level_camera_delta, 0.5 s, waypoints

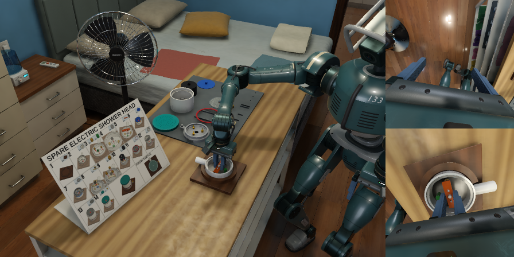R 100 955 997, -1 100 1, -88 -1 47, 17. L 491 765 639, 0 100 0, -76 0 65, 110. Base. Camera 1802, 0 61 79, 100 0 0

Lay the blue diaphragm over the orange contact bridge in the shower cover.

R500501500500500500515 L500500500
